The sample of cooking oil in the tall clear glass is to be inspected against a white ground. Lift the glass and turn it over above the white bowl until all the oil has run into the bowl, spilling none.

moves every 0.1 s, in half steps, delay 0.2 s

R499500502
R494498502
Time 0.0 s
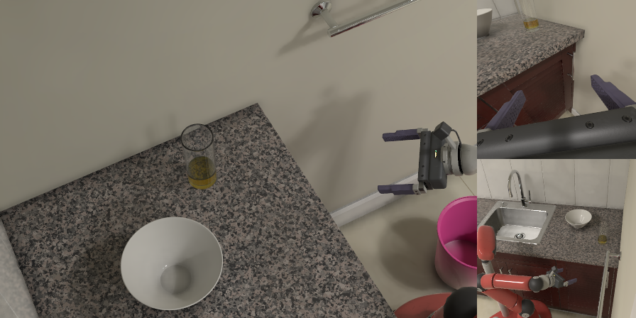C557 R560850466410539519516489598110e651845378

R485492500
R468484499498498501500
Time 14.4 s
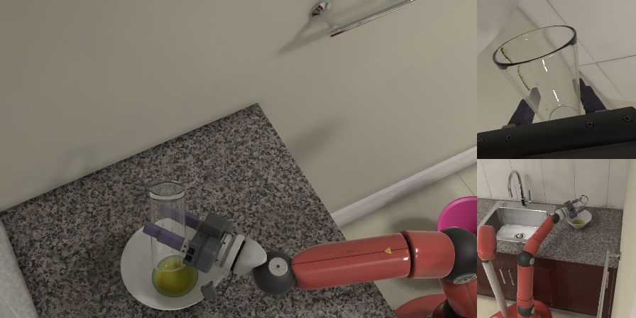C557 R450805412410482539475448418062e587833405

hold
hold
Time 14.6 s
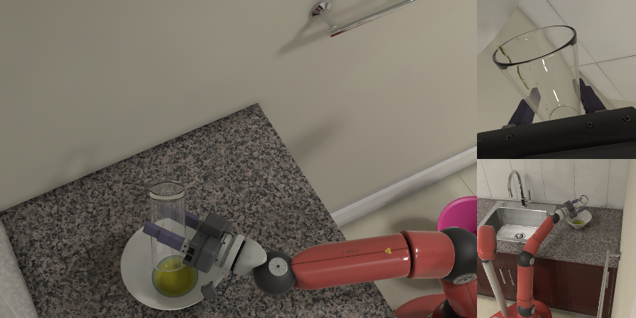C557 R450805412410482539475448418062e587833405

hold
hold
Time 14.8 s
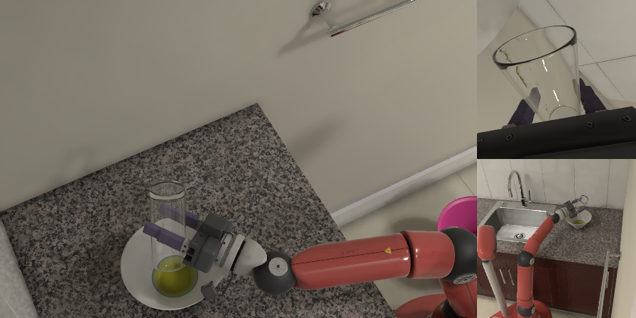C557 R450805412410482539475448418062e587833405

hold
hold
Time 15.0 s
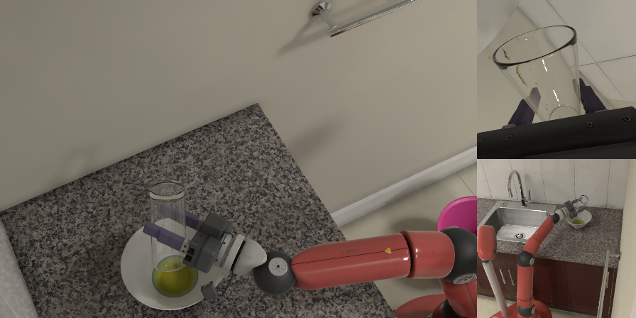C557 R450805412410482539475448418062e587833405

hold
hold
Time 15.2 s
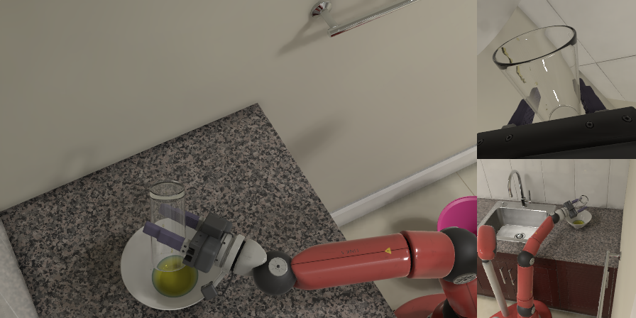C557 R450805412410482539475448418062e587833405

hold
hold
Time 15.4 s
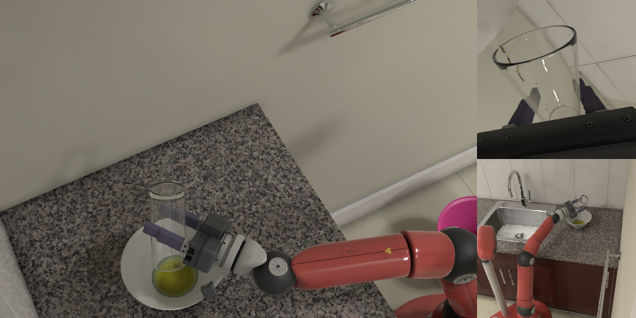C557 R450805412410482539475448418062e587833405

hold
hold
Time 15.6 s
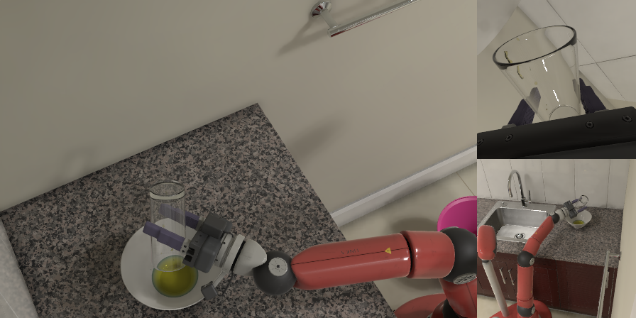C557 R450805412410482539475448418062e587833405

hold
hold
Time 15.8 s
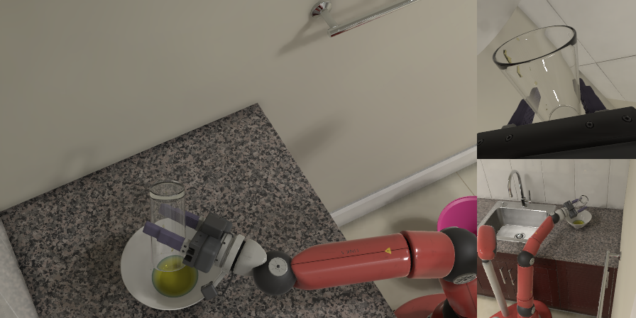C557 R450805412410482539475448418062e587833405

hold
hold
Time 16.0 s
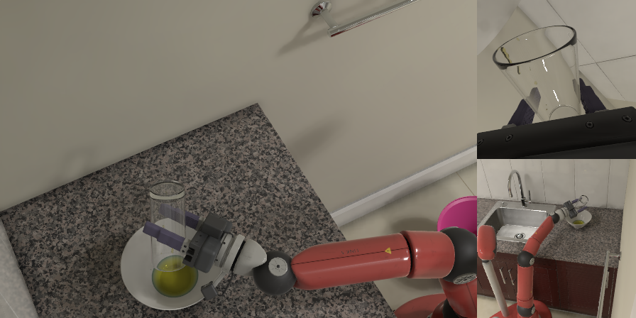C557 R450805412410482539475448418062e587833405

hold
hold
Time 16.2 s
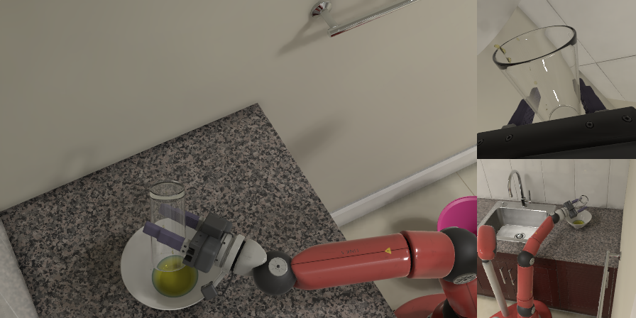C557 R450805412410482539475448418062e587833405

hold
hold
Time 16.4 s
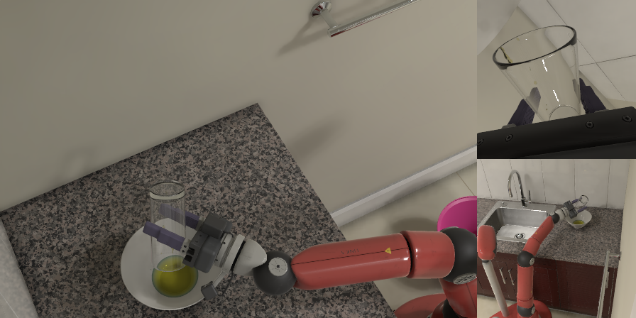C557 R450805412410482539475448418062e587833405

hold
hold
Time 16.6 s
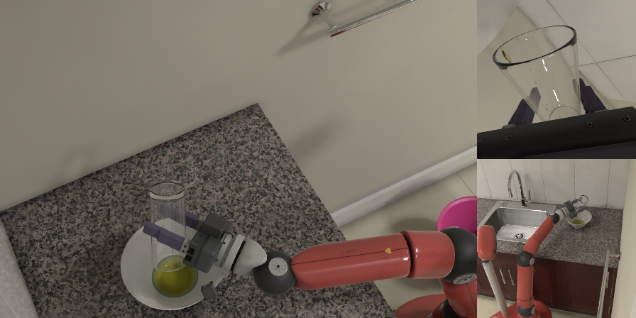C557 R450805412410482539475448418062e587833405

hold
hold
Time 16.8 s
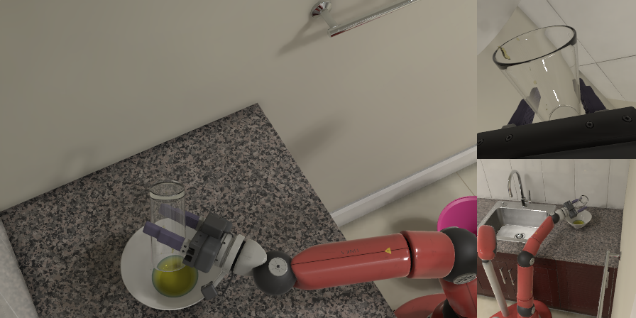C557 R450805412410482539475448418062e587833405

hold
hold
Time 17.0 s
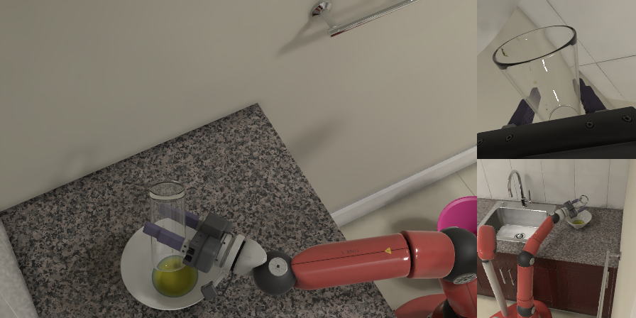C557 R450805412410482539475448418062e587833405

hold
hold
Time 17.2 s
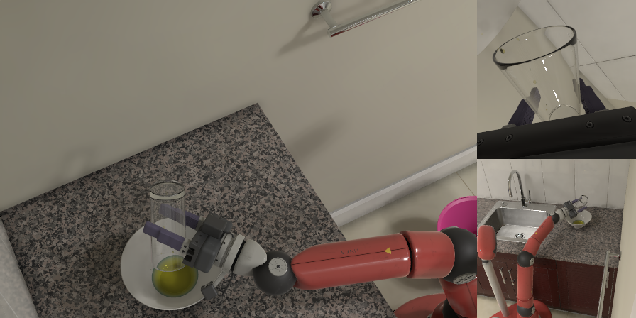C557 R450805412410482539475448418062e587833405

hold
hold
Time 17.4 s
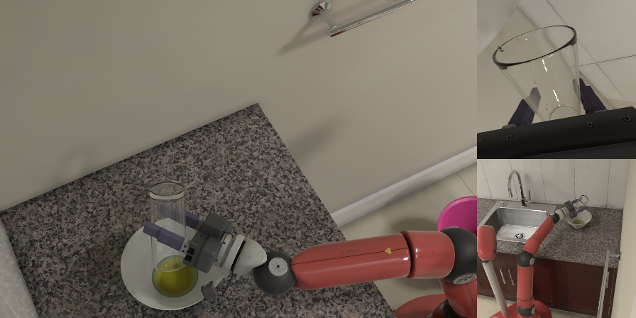C557 R450805412410482539475448418062e587833405

hold
hold
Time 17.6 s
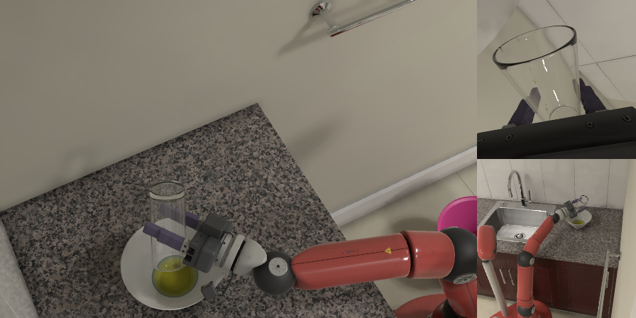C557 R450805412410482539475448418062e587833405

R504500505494500500500
R504504511487500500500
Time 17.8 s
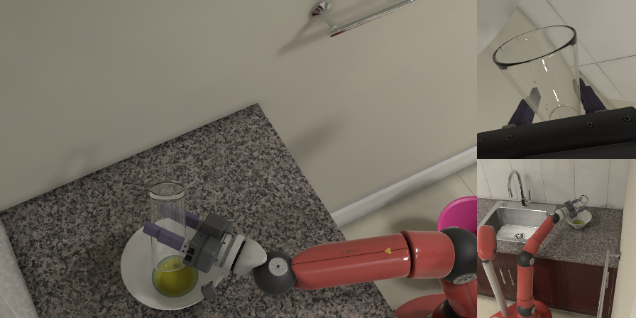C557 R450805412410482539475448418062e587833405

R503508518478500503500
R503514524470500503500
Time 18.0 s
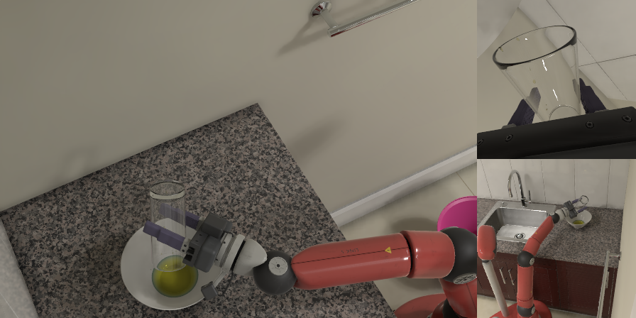C557 R450805413410484540475446420062e587833405

R504518526465500502500
R504518528461500503500
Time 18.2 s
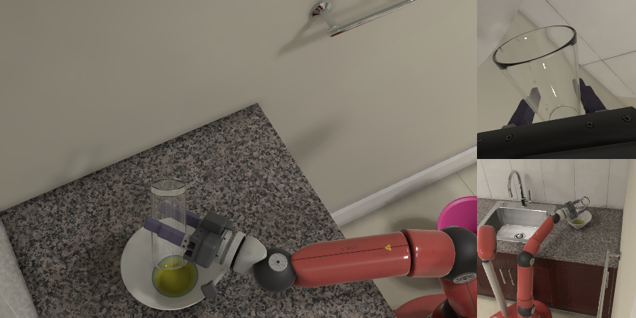C557 R450806414410485541475441423062e587833406

R504518528461500503500
R504518528461500502500
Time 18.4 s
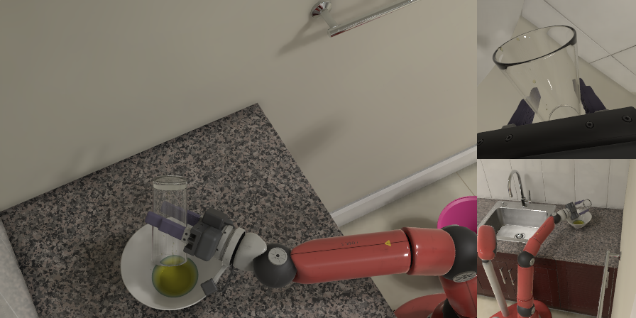C557 R450809417410491543476429434062e587833406

R504516528463500501500
R504514528463500503500
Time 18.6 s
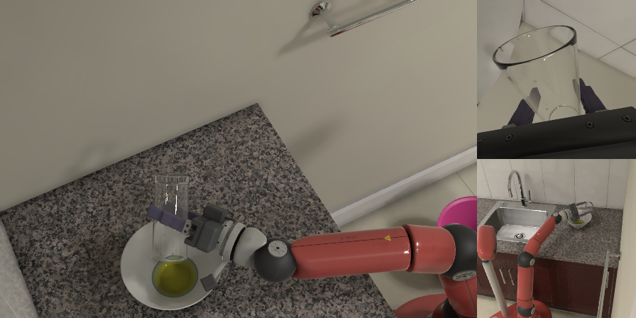C557 R450811420410497544477419446062e587833407

R504514528463500503500
R506514527461500503500
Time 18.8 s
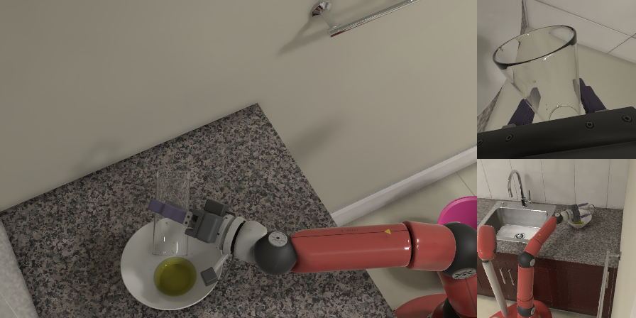C557 R451813423410503544477412458062e588833408

R506512525461500503500
R505510522463500503500
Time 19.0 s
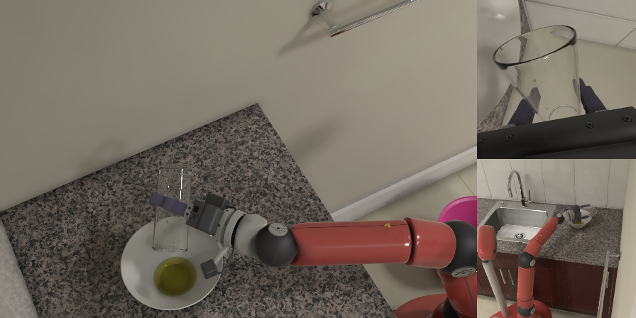C557 R451815426410508543478407471062e588833408

R504508520463500503500
R503508516461500502500
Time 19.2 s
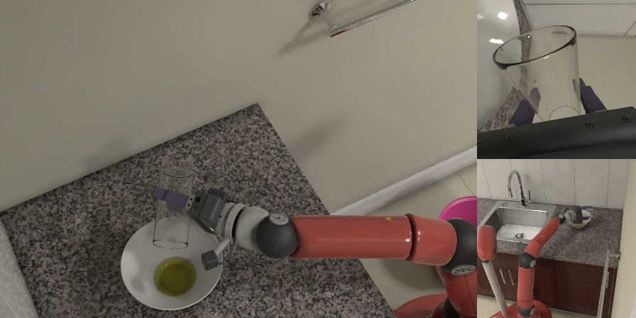C557 R451817429410513542479403485062e588833409

R504508513461500502500
R504508513463500503500
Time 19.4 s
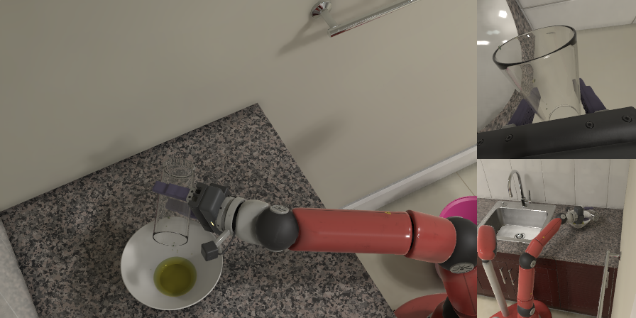C557 R451818430410516540480402495062e588833410

R504506513463500503500
R507504515461500503500
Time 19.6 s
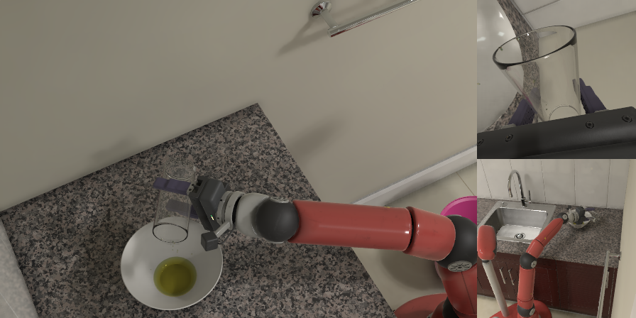C557 R451819432410522537480402510062e587833411

R508506519461502503500
R509506522463502503500
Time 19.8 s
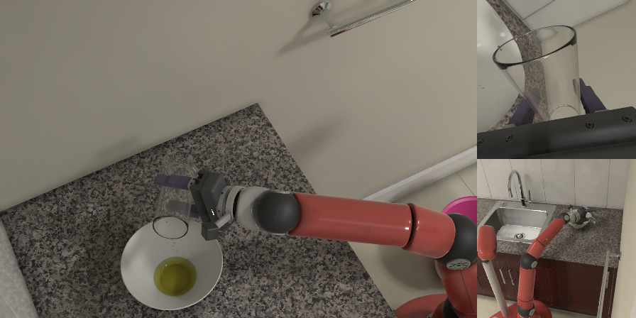C557 R452820433409526534481404523062e587833412

R509508522463502503500
R511510524462504505500
